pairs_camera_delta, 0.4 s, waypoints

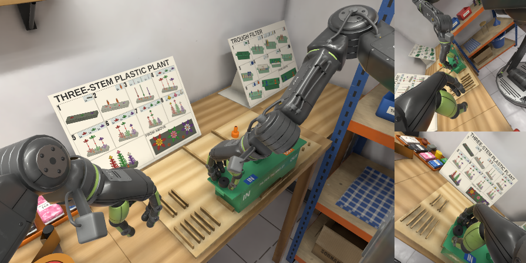R 65 121 672, 1 80 60, -73 -41 55, 34, tips 15 22 124, 21 72 125, 4 72 125, -13 71 122, -27 72 110. L -102 162 474, 1 80 59, -73 41 -54, 20, tips 15 -30 124, 24 -64 126, 6 -65 126, -10 -40 66, -21 -39 60. Base. Camera 614, 0 -80 -60

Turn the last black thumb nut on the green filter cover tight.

R: position x=+3 y=+0 z=-1 rotation rx=-0.7 ry=-35.4 rz=-26.1 grip=-1 thumb thumb_x=+0 thumb_y=+0 thumb_z=+0 index index_x=+0 index_y=+0 index_z=+0 middle middle_x=+1 middle_y=+0 middle_z=+0 ring ring_x=+0 ring_y=+1 ring_z=+0 little little_x=+0 little_y=+1 little_z=+0 | L: position x=+1 y=+0 z=+0 rotation rx=-0.1 ry=+0.0 rz=+0.0 grip=-1 thumb thumb_x=+0 thumb_y=+0 thumb_z=+0 index index_x=+0 index_y=+1 index_z=+0 middle middle_x=+0 middle_y=+0 middle_z=+0 ring ring_x=+0 ring_y=+0 ring_z=+0 little little_x=+0 little_y=+0 little_z=+0 | base forward=+0 left=+0 turn_left=+0.0
